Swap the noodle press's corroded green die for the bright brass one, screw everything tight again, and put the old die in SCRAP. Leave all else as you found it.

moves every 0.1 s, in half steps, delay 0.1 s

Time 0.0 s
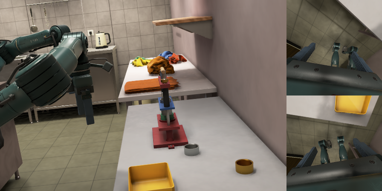C513 R451570485500600501537501407110e450528411 L422564567500600500538500408110e353523594

hold
R500496500 L500496500
R500486500e500486500 L500486500e500486500
R500474500e500472500 L500474500e500472500
R500462500e500462500 L500462500e500462500
R500452500e498458501 L500452500e499458498
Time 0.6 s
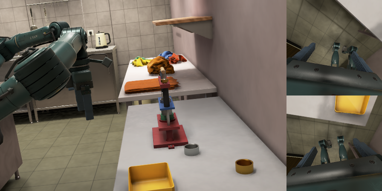C513 R451565485500600501537501407110e449523411 L422559567500600500538500408110e353518594

R500452500e498458501 L500450500e501458498
R500458500e500460500 L500458500e500460500
R500460500e500460500 L500462500e501460502
R500460500e500460500 L500462500e500460500
R500460500e500462500 L500460500e500460500
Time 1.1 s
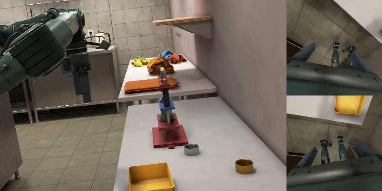C513 R451553485500600501537501407110e449511411 L422546567500600500538500408110e353507594

R500460500e500460500 L500460500e500460500
R500460500e500460500 L500460500e500460500
R500462500e500460500 L500462500e500462500
R500464500e500462500 L500464500e500462500
R500464500e500462500 L500464500e500462500
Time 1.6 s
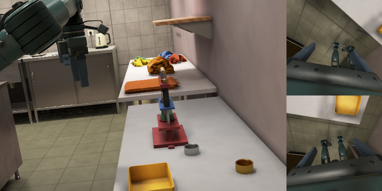C513 R451542485500600501537501407110e449500411 L422536567500600500538500408110e353496594

R500464500e500462500 L500462500e500462500
R500462500e500462500 L500462500e500462500
R500468500e502464499 L500468500e499464502
R500480500e504472499 L500480500e499472502
hold
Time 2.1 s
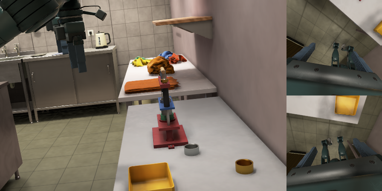C513 R451533485500600501537501407110e450491411 L422527567500600500538500408110e353486594

L500500500
hold
hold
hold
hold
B502502499
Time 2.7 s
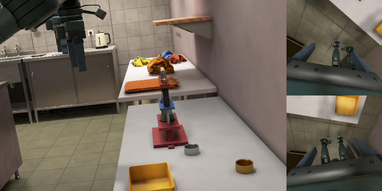C513 R451533485500600501537501407110e450491411 L422527567500600500538500408110e353486594

B505506497
B509509495
B512512493
B515516491
B518519489
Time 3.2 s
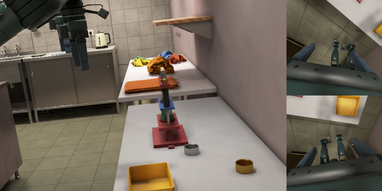C513 R454533489500600501535501406110e451491416 L425527571500600500537500407110e358486601

B521522488
B524524487
B526527485
B529529484
B531532482
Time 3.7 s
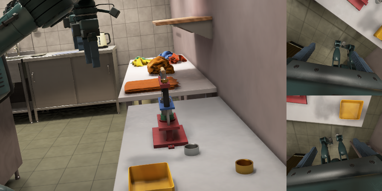C513 R462533500500600501530501405110e456491428 L437527583500600500532500405110e373486618

B533533481
B534535480
B535536480
B536537480
B537538479
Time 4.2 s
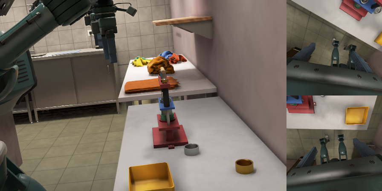C513 R474533516500600501523501403110e463491445 L456527601500600500525500403110e395486640

B538538478
B538538478
B537538479
B537538479
B536537479
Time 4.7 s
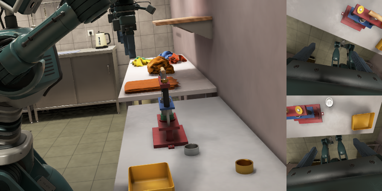C513 R489533532500600501515501401110e472491462 L478527618500600500517500401110e420486662

B535536480
B534534481
B532532482
B530531483
B528529484
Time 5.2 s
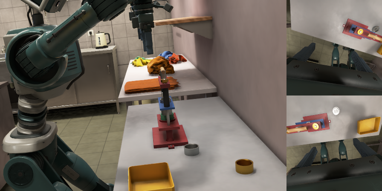C513 R504533546500600501508501400110e481491477 L499527633500600500510500400110e444486680

B526526485
B523524487
B520521488
B517518490
B514515492
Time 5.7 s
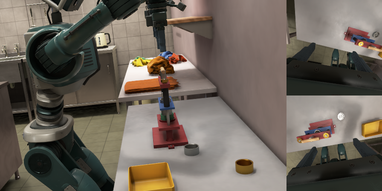C513 R515533555500600501503501400110e488491486 L515527642500600500504500400110e461486691

B511512494
B508508495
B505504497
hold
hold
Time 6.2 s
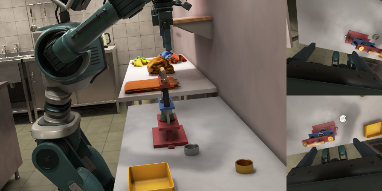C513 R519533558500600501501501400110e491491489 L520527645500600500503500400110e466486695

hold
hold
hold
R497500513500512500460 L505500511500500500460
R493500527500530500460 L508502523500500500460
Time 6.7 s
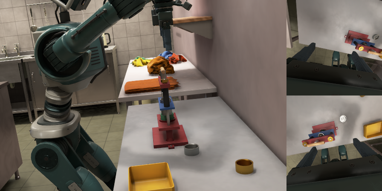C513 R518533559500600501498501400106e491490490 L521527645500600500503500400110e466486695

R491500544500552500460 L516510541500500500460
R488502553500572500460 L521518552500500500460
R487508558500586500460e501466549 L519536547500500500460
R487512558499594498462 L513550532500500500460
R488520553499598498500 L507546517
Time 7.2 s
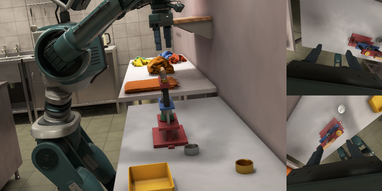C513 R515535573500600500435500424061e492483501 L525534656500600500503500400064e465492699

R489528549500598500500 L504532505
R492540538500592500500e499482540 L500516500
R493548529500582500500e498486532
R496542516502560499500e501494518
R500532506502538499500
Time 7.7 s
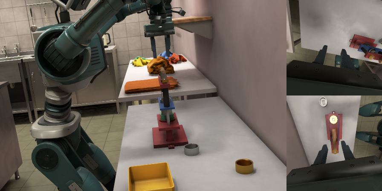C513 R513545582500600500400500491041e492479511 L525539657500600500503500400042e465494700

R500518500500520500500
R498506501500506500500
hold
R500500500
hold
R500512500
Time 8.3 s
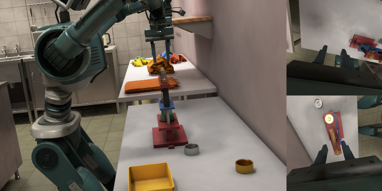C513 R513547582500600500400500500041e492480511 L525539657500600500503500400042e465494700

R498526501
R498542501
R500552500
R500552500
R500544500
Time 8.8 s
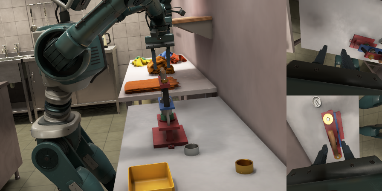C513 R513557582500600500400500500041e495484512 L525539657500600500503500400042e465494700

R499534498
R499524498
R500512500
hold
hold
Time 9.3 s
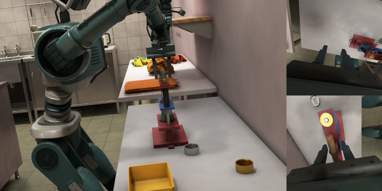C513 R513564582500600500400500500041e497486513 L525539657500600500503500400042e465494700

R500500500500498500460
R500500500500498500460
R500500500500500500460
hold
hold
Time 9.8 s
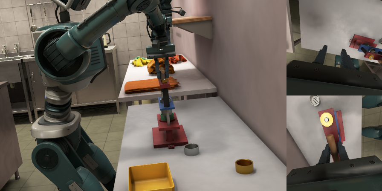C513 R513564582500600500400500499022e497486513 L525539657500600500503500400042e465494700

hold
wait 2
R498500501500456500500e501506498
R498500501500412500500
R497500503501394502500
R497498503501390502500
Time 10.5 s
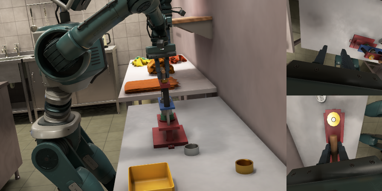C513 R514564582501600500408501462022e498489511 L525539657500600500503500400042e465494700

R495498504501388502500e510522493 L500500500
R495498504501390502500
R496498501499392502500
R496500501499400502500
R496500501499436502500
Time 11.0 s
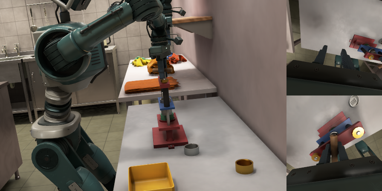C513 R514564582501600500482500402022e501496509 L525539657500600500503500400042e465494700

hold
hold
hold
R496500499499498502520
hold
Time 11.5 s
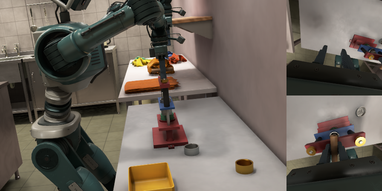C513 R513564582501600500501500400025e501497509 L525539657500600500503500400042e465494700

hold
hold
R500500500
hold
R500492500
R500478500
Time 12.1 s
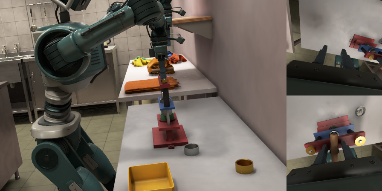C513 R513564582500600500501500400042e501497509 L525539657500600500503500400042e465494700

R500460500
R500442500e487470497
R501444502500522500500e484466502
R500460506500558500500e484466509
R499476513500586500500e486468516
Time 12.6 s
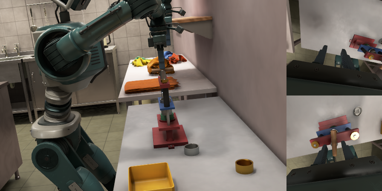C513 R513552583500600500489500401042e498490510 L525539657500600500503500400042e465494700

R501486518499598498500e487468520
R501492518499602498500e488470524
R501496518500602500500e486470525
R502498520502604499500
R501498518501604498500
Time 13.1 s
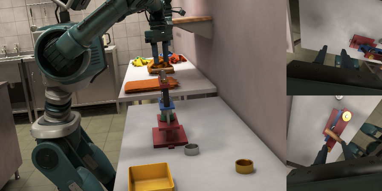C513 R513549587500600500419500441042e495483515 L525538657500600500503500400042e465494700

R499500517499602498500
R500500516500602500500e479472531
R501502518500604500500e476470534
R500502516499604498500e476472534
R500504516499602498500e478474531
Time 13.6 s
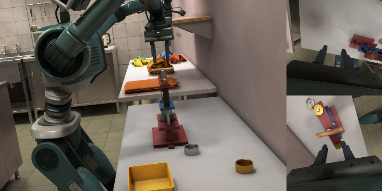C513 R513549592500600500409500542042e489474525 L525539657500600500503500400042e465494700

R500504516501602498500e476476534
R500506516502602499500e475476536
R500506515500602500500
R500508515500602500500
R500512515499604498500
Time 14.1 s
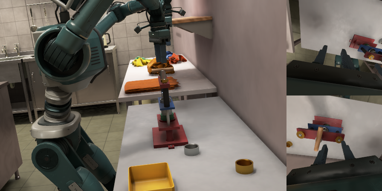C513 R513550597500600500482500598042e482468535 L525538657500600500503500400042e465494700

R499514513499604498500e482492532
R501516510499602498500e497502518
R500518508500602500500e508510508
R500522506500602500500e514512504
R500524506499590498500e514512504
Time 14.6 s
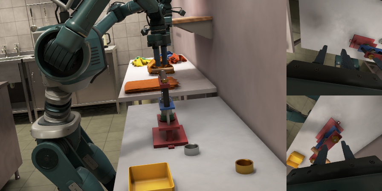C513 R513555600500600500571500570042e482469540 L525539657500600500503500400042e465494700

R499528504500572500500e512512505
R500530500502548499500e508510506
R499532498500522500500
R500524500
hold
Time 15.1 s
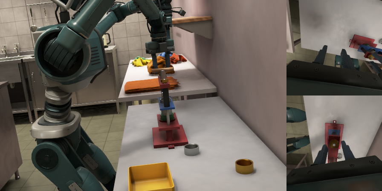C513 R513563600500600500595500530042e484471542 L525539657500600500503500400042e465494700

R500502500
hold
hold
R501504502
R502506501502500499460
R502506499500500500460
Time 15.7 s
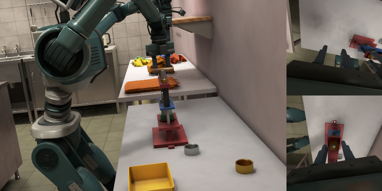C513 R513564600500600500595500530042e484472542 L525539657500600500503500400042e465494700

R500502500500500500462
hold
hold
hold
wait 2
R502500501500454500500
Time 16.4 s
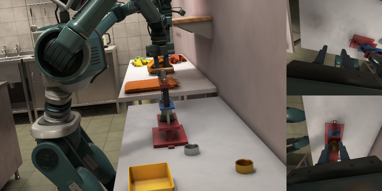C513 R513564600500600500595500530026e484472542 L525538657500600500503500400042e465494700

R501500502500410500500
R501500502500392500500
R501500502500390500500
R500498500501390502500
R500498500501390502500
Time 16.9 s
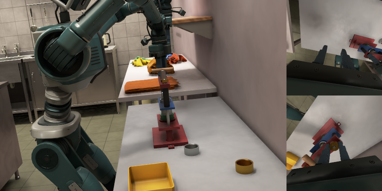C513 R513564600500600500532500595026e492479535 L525539657500600500503500400042e465494700

R500498500501390502500
R500498500501392502500
R500498500499392502500
R500496500499392502500e516526489
R500496500499390502500
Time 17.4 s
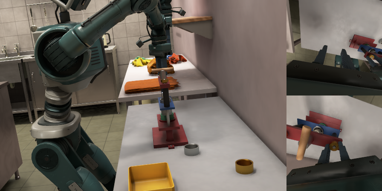C513 R513564600500600500436500577026e498487530 L525539657500600500503500400042e465494700

R500496500498390501500
R500496500500392500500
R500496500500392500500
R500494500498390501500e511520495
R502494499498390501500
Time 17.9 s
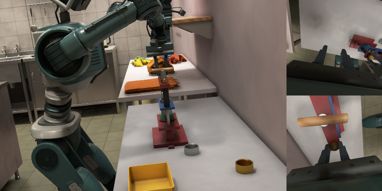C513 R513564600500600500401500485026e502494528 L525538657500600500503500400042e465494700

R502494499500390500500
R502494499500392500500
R502492499500392500500e506516498
R502492501500390500500e504514499
R502492501498390501500e504514499
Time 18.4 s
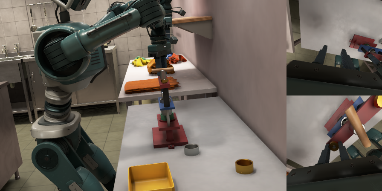C513 R513564600500600501461501408026e504500526 L525539657500600500503500400042e465494700

R502492501498392501500
R502492501498392501500
R502490501498390501500
R502490501498390501500
R502490501498398501500
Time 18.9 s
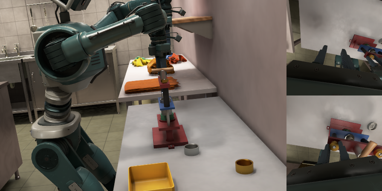C513 R513564600500600501558500419026e506506525 L525539657500600500503500400042e465494700

R503490503498436501500
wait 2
R501490504499500498500
hold
R501490504499500498510
hold
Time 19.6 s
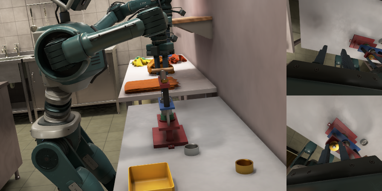C513 R513564600499600500579501439026e506508525 L525539657500600500503500400042e465494700

R501492502
hold
R500502500500508500500
R500502500500546500500e496486501
R500500500500588500500
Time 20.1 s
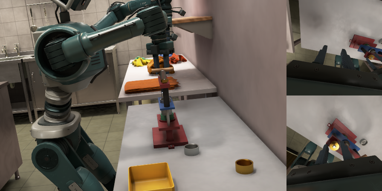C513 R513563600500600500575500434036e506506526 L525539657500600500503500400042e465494700

R498500501500608500500
R500502500500612500500
R499502498500610500500
R499500498501610498500e492474502
R500500500501612498500
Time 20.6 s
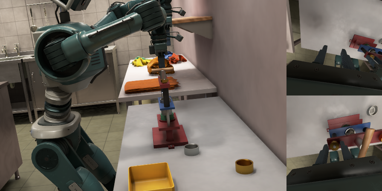C513 R513563600500600500485500401036e504501526 L525539657500600500503500400042e465494700

R500500500500612500500
R500502500500610500500
R500500500500612500500e491476505
R499500498502612499500
R500500500502610499500
